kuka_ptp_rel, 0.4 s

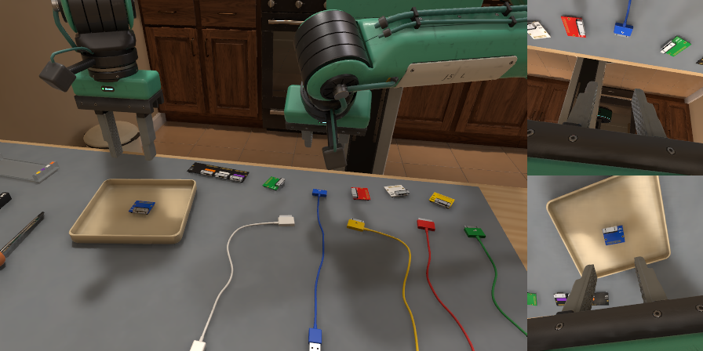R joints 93 67 -96 99 90 -86 31, 576 -435 112, 1 0 -100, 2 -100 0, 46. L joints 83 -5 -88 65 117 -103 71, 493 -138 112, -60 3 -80, -4 -100 -1, 42. Torso joints 517. Camera 1006 -147 382, -82 -15 -56, -18 98 0

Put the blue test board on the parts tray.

R: PTP_REL {A1 0.05, A2 0.04, A3 0.08, A4 -0.02, A5 0.03, A6 -0.11, A7 -0.05}
L: PTP_REL {A1 0.05, A2 0.08, A3 0.10, A4 0.15, A5 0.02, A6 -0.06, A7 0.11}
